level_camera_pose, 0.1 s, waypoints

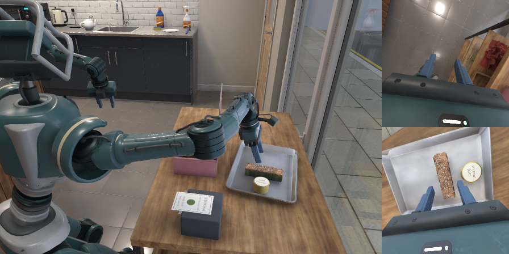R 246 568 828, 33 94 -10, -31 2 -95, 54. L -381 513 1145, -3 94 34, 100 1 4, 44. Base. Camera 662, 0 48 88, 100 0 0
R561642457533594490469502405054 L405628536497594534600501504044 B500500500

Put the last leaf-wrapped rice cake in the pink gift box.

R564647457
